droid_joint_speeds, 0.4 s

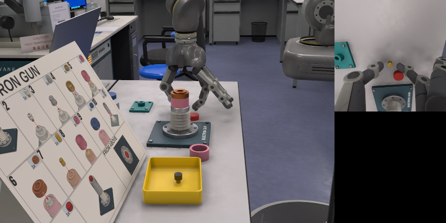R joints -7 34 43 115 -46 51 -127, 419 325 33, 0 0 -100, -100 -5 0, 34, tips 0 -30 176, 30 120 161, 0 27 178, -30 125 157. Torso joints 737. Camera 109 1430 427, 30 -89 -34, -95 -31 -2

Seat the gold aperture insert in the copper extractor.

[-0.02, 0.04, -0.03, 0.00, -0.03, -0.04, 0.04, 0.83, 0.000, 0.010, -0.003, 0.000, -0.003, 0.006, 0.000, -0.016, -0.004, 0.000, -0.006, 0.006, 0.000]
